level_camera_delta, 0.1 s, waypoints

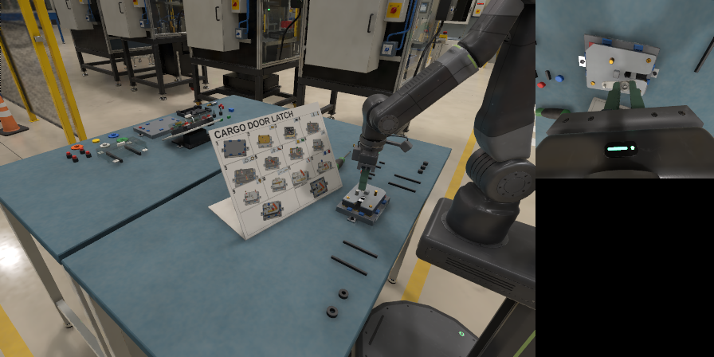R 295 466 753, 0 100 0, -38 0 -92, 16. Base. Camera 553, 1 52 86, 100 -2 0

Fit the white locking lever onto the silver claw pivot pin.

R498502502500501500484 B500500500
